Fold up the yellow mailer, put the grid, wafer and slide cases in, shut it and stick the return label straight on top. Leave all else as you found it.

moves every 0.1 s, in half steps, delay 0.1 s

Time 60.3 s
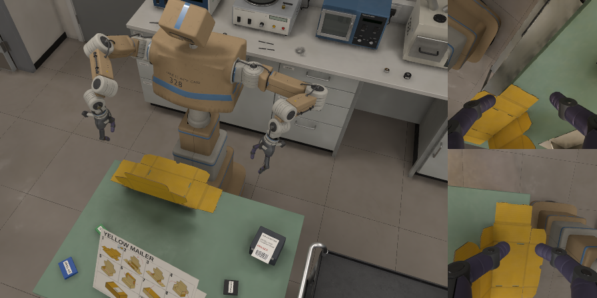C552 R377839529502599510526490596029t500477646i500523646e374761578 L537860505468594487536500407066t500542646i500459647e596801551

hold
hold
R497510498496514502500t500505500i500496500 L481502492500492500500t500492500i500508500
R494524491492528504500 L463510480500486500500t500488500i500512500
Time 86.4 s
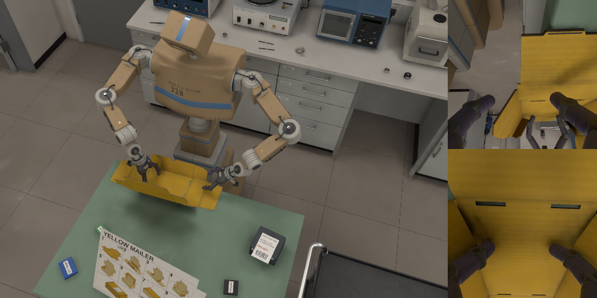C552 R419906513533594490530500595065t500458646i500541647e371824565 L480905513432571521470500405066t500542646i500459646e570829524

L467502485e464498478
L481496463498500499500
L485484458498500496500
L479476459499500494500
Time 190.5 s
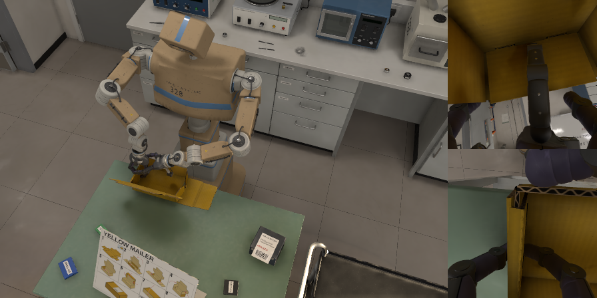C552 R401904519490598485596506471008t500484645i500509644e376809563 L405889525416549523465484408101t500559646i500441646e518841519

Rt500488500i500516501
Rt500494501i500513501 Li500501501
Rt500499501i500509501
Rt500503501i500506501 Li500501500
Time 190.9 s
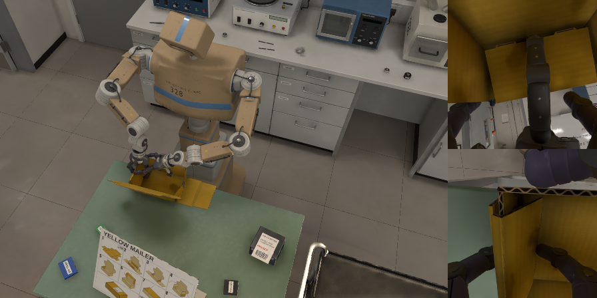C552 R401904519490598485596506471036t500474645i500526646e376809563 L405889525416549523465484408101t500559646i500441647e518841519

Ri500503501
Ri500500501
Ri500498500
Rt500503499i500497499
Rt500513496i500480494
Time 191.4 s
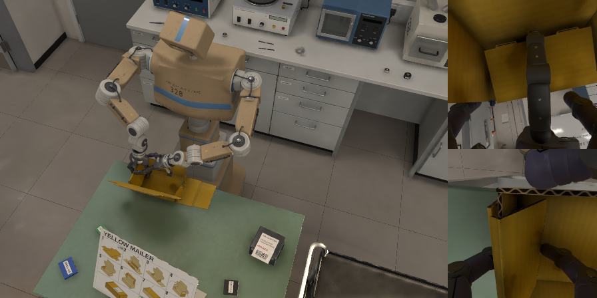C552 R401904519490598485596506471036t500476646i500529647e376809563 L405889525416549523465484408100t500559646i500442646e518841519

Rt500522491i500467487 L506492502
Rt500523490i500467486 L517482500
Rt500516494i500478492 L529472496
Rt500509498i500487497 L540464491
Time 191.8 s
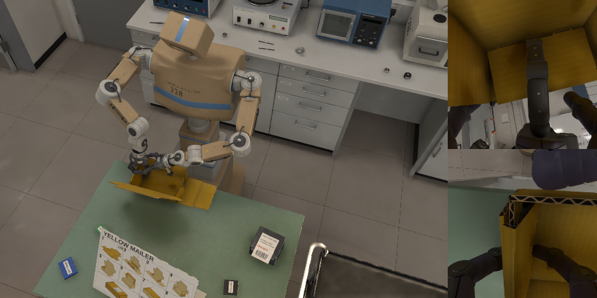C552 R401904519490598486596506471014t500486643i500517644e376809563 L407887524416549523466484408100t500559646i500442646e522840518

Rt500505500i500493499 L548460489
Rt500502500i500496499 L552458487500500500500
Rt500501500i500498499 L563468485499500497500e554472491
Rt500500499i500500499 L580486481502500494500e564472495
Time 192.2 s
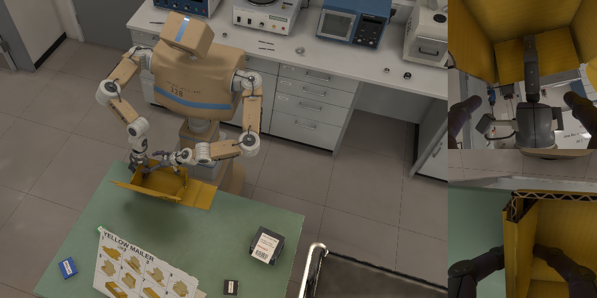C552 R401904519490598485596506471017t500485645i500519645e376809563 L416881522416549522466483407100t500559646i500442646e530836516

Rt500499500i500501500 L593500480504498491500
Ri500501500 L595502477505498489500
L593504476503498488500
L592504470503498488500
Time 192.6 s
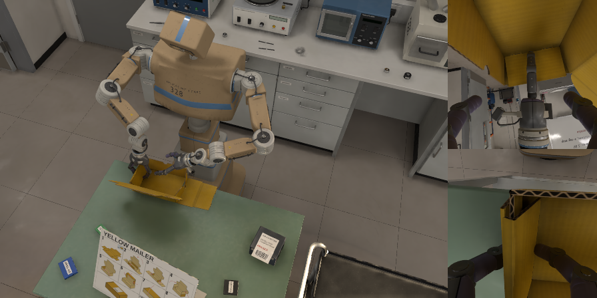C552 R401904519490598485596506471022t500483645i500522646e376809563 L436880516419554522467487406100t500559646i500442646e548831516

L590510467503498485500
Ri500500501 L586518466504498483500
L578532463504496483500
L568546459504496483500
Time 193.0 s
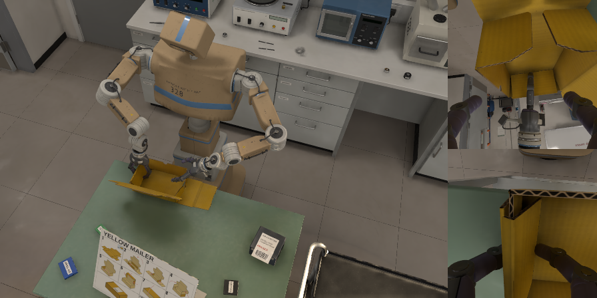C552 R401904519490598485596506471023t500482645i500523646e376809563 L454883509424562521468493405100t500559646i500442646e558827519

Rt500500501 L555562458505496482500
L541572460505496482500
L525560471503496485500
L511528488
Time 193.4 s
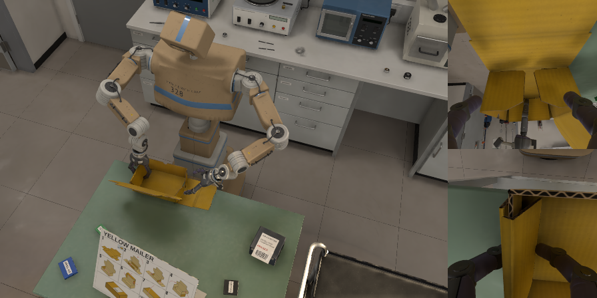C552 R401904519490598485596506471024t500482646i500523647e376809563 L465897500431569521470500404100t500559646i500442646e556829518

L503504499
hold
hold
hold
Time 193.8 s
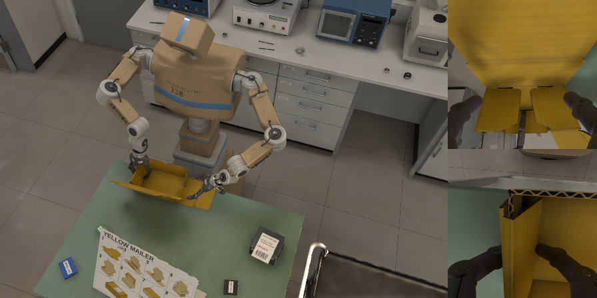C552 R401904519490598485596506471024t500482646i500523647e376809563 L466899498432571521471500404100t500559646i500442646e555829518

hold
L496496502
hold
L496496502
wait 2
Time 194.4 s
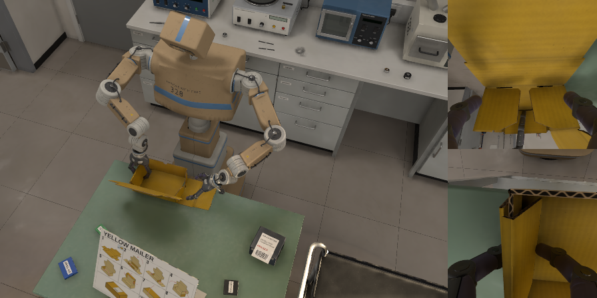C552 R401904519490598485596506471024t500482646i500523647e376809563 L466899498432571521471500404100t500559646i500442646e555829518

Lt500506500i500494500
Lt500514500i500482499
Lt500526492i500471491
Lt500533483i500464483
Lt500528482i500472483
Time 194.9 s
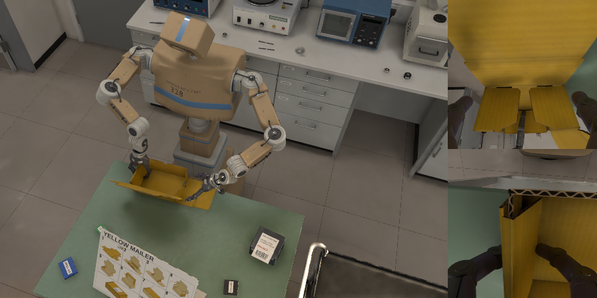C552 R401904519490598485596506471024t500482646i500523647e376809563 L466899498432571521471500404126t500579643i500421643e555829518

Lt500518486
Lt500507494
Lt500502498
hold
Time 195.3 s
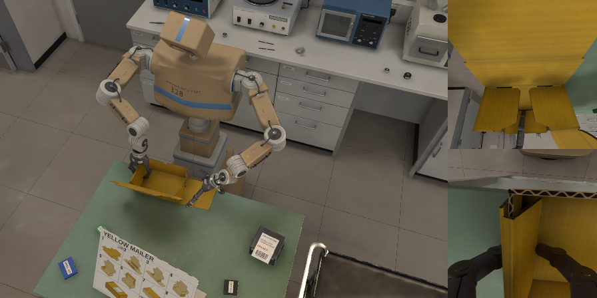C552 R401904519490598485596506471024t500482646i500523647e376809563 L466899498432571521471500404126t500602626i500401631e555829518

L497500505
L484510506501500503500
L470522509501500506500
L463530512502500508500
L462528510500500507500
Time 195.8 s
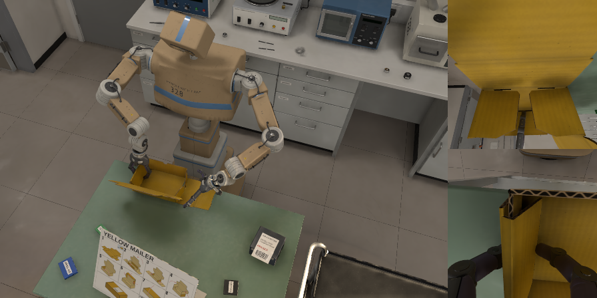C552 R401904519490598485596506471024t500482646i500523647e376809563 L461903499430568522471500404126t500602627i500401631e552833517

L464524510501500506500
L466518511
L469512510501500503500
L471506512
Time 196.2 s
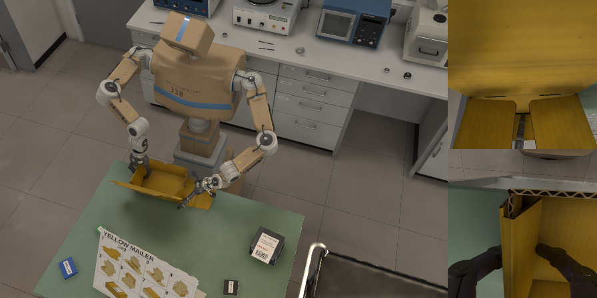C552 R401904519490598485596506471024t500482646i500523647e376809563 L454907501428566523470500404126t500602627i500401631e546837517

L473500511
L476498510
L483498508
hold
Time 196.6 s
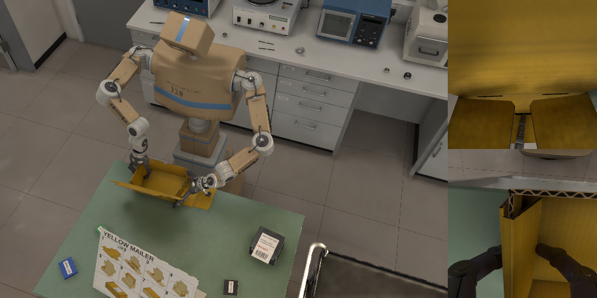C552 R401904519490598485596506471024t500482646i500523647e376809563 L449908503428565523470500405126t500602627i500401631e543839517

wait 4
L501498503
hold
hold
hold
Rt500499500i500500499 L501496503t500488510i500513508
Rt500496500i500501500 L501494503
Rt500492500i500503500 L501494503t500489509i500513508
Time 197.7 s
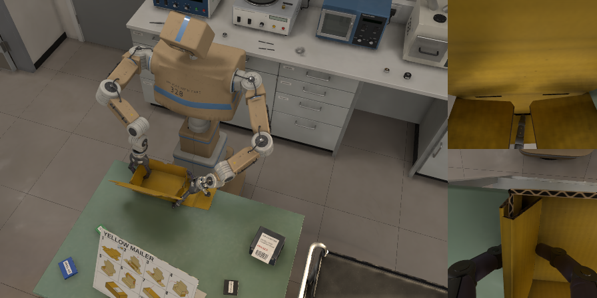C552 R401904519490598485596506471025t500481646i500523646e376809563 L449908503428565522470500404126t500596631i500406634e543838517

Rt500492499i500503500 L501494503t500486509i500511507
Ri500503500 Lt500487508i500511507
R499496504498500499500t500497500i500502500 L498494503t500488508i500511507
R501494503497500493500 L498494503t500498501i500506503
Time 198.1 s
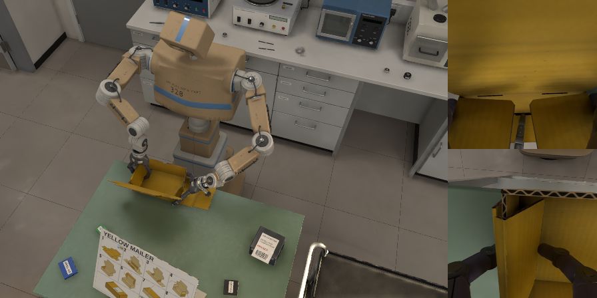C552 R401904519490598485596506471037t500473646i500527647e376809563 L449907502428565522471500404126t500583641i500416641e543838517

R500490500497500491500 L499494504t500489504i500524508
R499488497496498488500 Lt500478506i500540509
R501488498495498487500 L501494503t500474508i500543508
R503488499496498485500 L502494501t500472508i500543507
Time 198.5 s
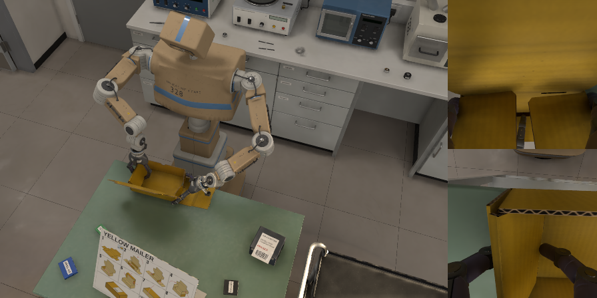C552 R401902518497598483596498472039t500472646i500528647e371808566 L449907503428565523470500404126t500580642i500423644e543838517

R501488498497498486500i500499500 L503494502t500466510i500548508
R503486499496498488500 L503494502
R502486501496498488500t500501499 L503494502
R502486501495498487500t500502499i500499500
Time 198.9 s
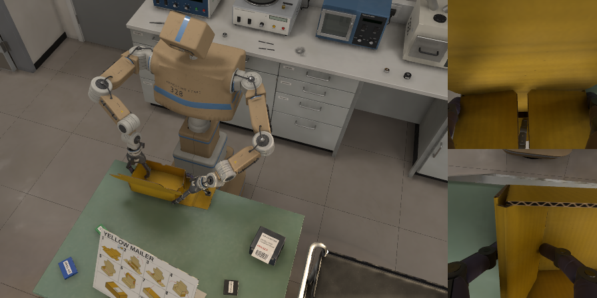C552 R402901517505598481596490473040t500471647i500528647e367808568 L450907502428566522471500404126t500579643i500422644e544838517

R502486501496498488500
R501490503498498492500i500498500
Rt500505499i500493499
R503498502498500499500t500509498i500489497
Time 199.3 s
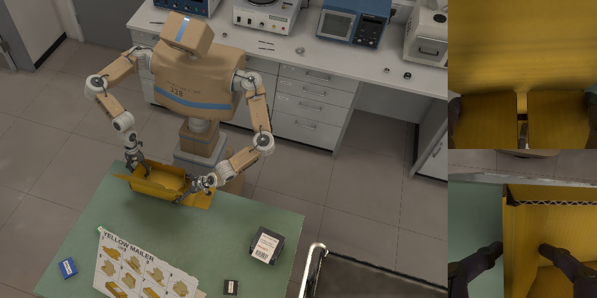C552 R402898517513597478595482475040t500470646i500527647e361808570 L450906502428565522471500404126t500579643i500422644e544838517

Ri500489497
Rt500507499i500496499
Rt500504499i500502500
Ri500503501
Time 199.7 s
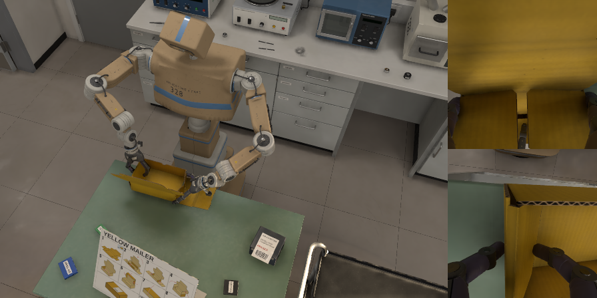C552 R402899517513597478595481475031t500472646i500520645e361808571 L450906502428565522471500404126t500579643i500422643e544838517

Rt500503499i500503501
R501496503t500503499i500503501
Rt500502500i500503501
Ri500502500
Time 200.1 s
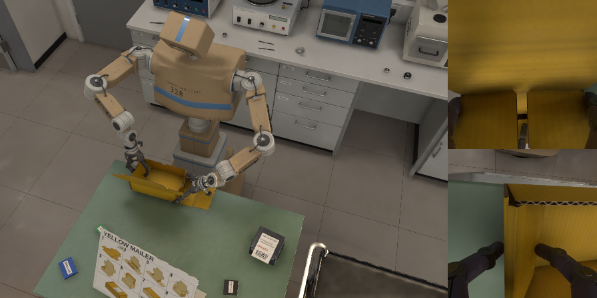C552 R402898517513597478595481475036t500471646i500523646e361808571 L450906502428565522471500404126t500579643i500422644e544838517

Rt500502500
Ri500501500
Rt500502499
Rt500506499i500495499
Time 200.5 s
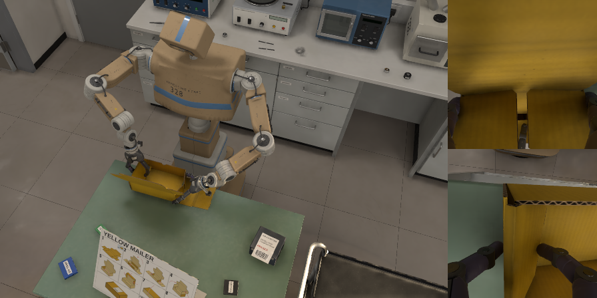C552 R402898517513597478595481475038t500470646i500525646e361808571 L450906502428565522471500404126t500579643i500422644e544838517

R499502502501500503500t500518495i500479493
R496506502501500506500t500530489i500463482
R498506503503500507500t500536482i500458474
R501506503t500530484i500472483 Lt500467508i500551508
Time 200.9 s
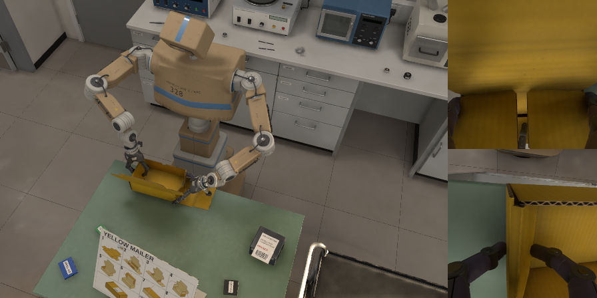C552 R401900517510597479595484474006t500481644i500504639e362808570 L451906502428566522471500404126t500579643i500422643e545838517

R501504503501500503500t500532483i500477488
R499504502t500531484e508500496
R498502503i500476487e507496497
R498502503i500474485e503502499 Le491494496
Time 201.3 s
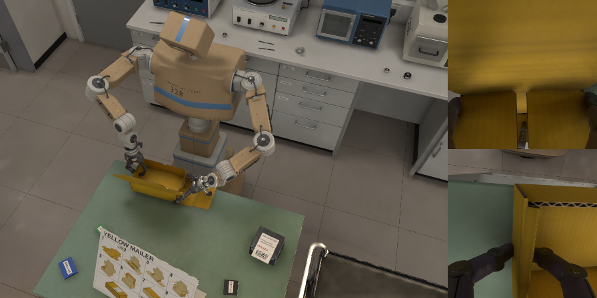C552 R400901517508598480596487474003t500485643i500505639e363809569 L451906502428566522471500404126t500579643i500422643e545838517

R498502503
R496502502
R495502504
hold
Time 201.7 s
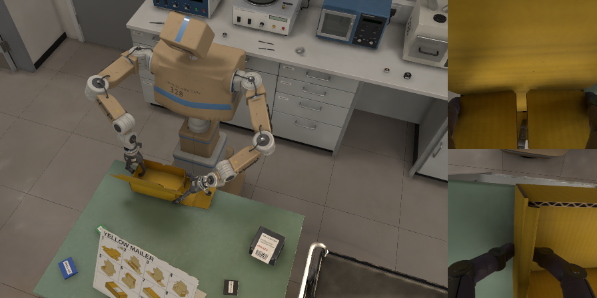C552 R400902518508597479596486474003t500486643i500505640e363809570 L450906502428565522471500404126t500579643i500422643e544837517

R498502503
hold
hold
R498502503503500507500
R499504502504500515500
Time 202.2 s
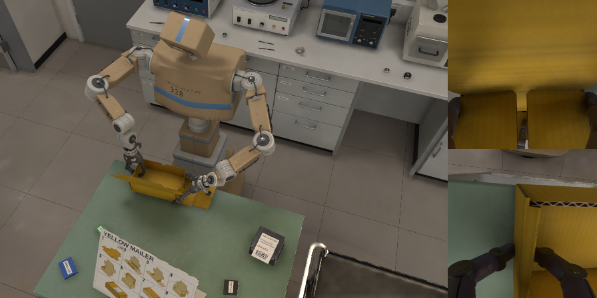C552 R399902518508597479596486474002t500486643i500506640e363808569 L450906502428565522471500404126t500579643i500422643e544837517

R501506503507500519500
R501506503505500521500
R501508503505500521500
R501508503505500521500
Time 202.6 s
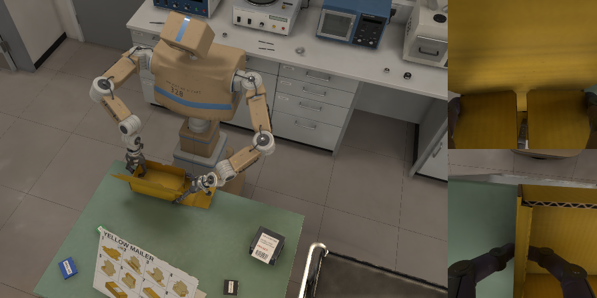C552 R399902518496598483597500474002t500486643i500505640e373808565 L450906502428565522471500404126t500579643i500422644e544837517

R501508503507500519500t500528483i500474486
R499508504505500518500
R498508503504500512500
R498508503501500506500
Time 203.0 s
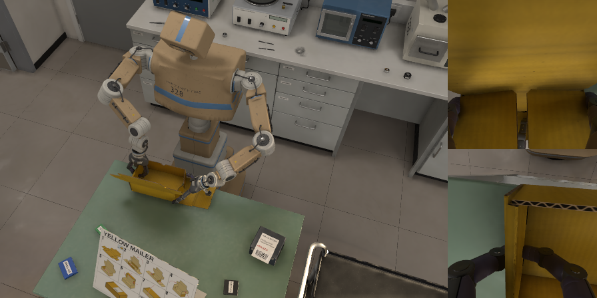C552 R400903518483598487596513474002t500486643i500505640e381808562 L450906502428565522471500404126t500579643i500422644e544837517

hold
Rt500529482i500475487
Rt500526484i500478490
Rt500521488i500486495
Rt500516492i500492500
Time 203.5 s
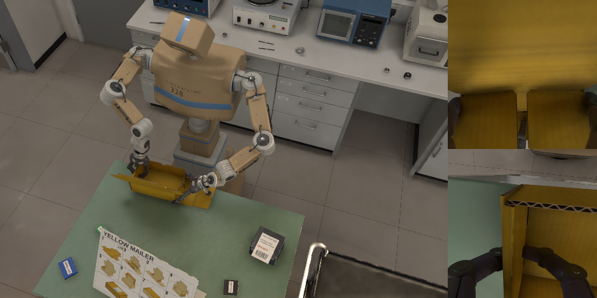C552 R399903518482598487596514474002t500486643i500505640e381808562 L450906502428565522471500404126t500579643i500422644e544837517

R498508503t500514494i500496501
R498508503t500511495i500497501
R501508503t500509496i500496499
Rt500507497i500496499
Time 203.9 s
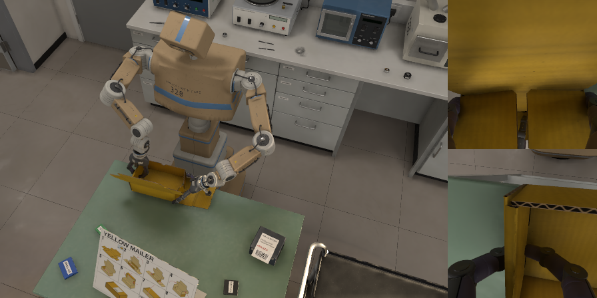C552 R399904518482598487596514474004t500488642i500509644e381808562 L450906502428565522471500404126t500579643i500422644e544837517

R502508504t500506498i500496499 Lt500469508i500552508
R502508504t500505498i500497499
hold
R501504503t500508498i500494499
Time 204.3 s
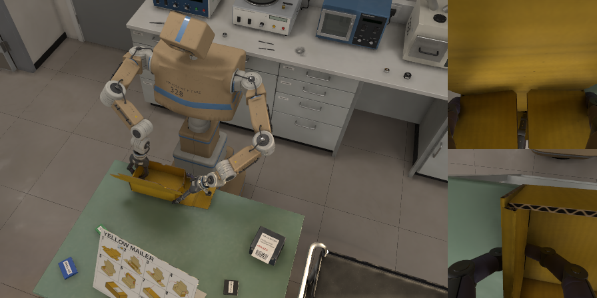C552 R399905518482598487596514474005t500487642i500509644e382809562 L450906502428565522471500404126t500579643i500422644e544837517

R502504504
Ri500495499
Ri500494498
hold
R499502504i500495498
R499500504497500493500t500507498i500496499
R499496504496500488500t500506498i500497499
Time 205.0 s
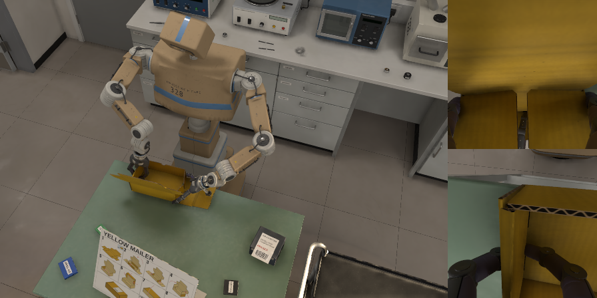C552 R399905518482598487596514474005t500487643i500509644e382809562 L450906502428565522471500404126t500580643i500422644e544837517

R498494503497500483500
R498492503495500482500t500505498
R499490504495500482500t500506498i500495499
R499488504495500482500
